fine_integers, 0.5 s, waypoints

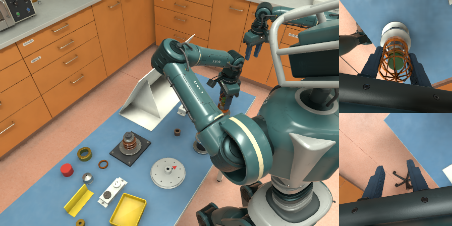R 500 -260 202, 1 0 -100, 0 100 0, 41. L 364 -20 129, 1 0 -100, 96 -26 1, 45. Base. Camera -211 545 868, 61 -32 -72, -47 -88 0
50020,-26046,20202,13,31350,-50,4084,36434,-1952,12879,24910,19036,25,4514,0,0,0

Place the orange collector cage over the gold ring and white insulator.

50025,-26037,20183,13,31351,-50,4084,36449,-1944,11454,24904,19042,24,3571,7,18,-4
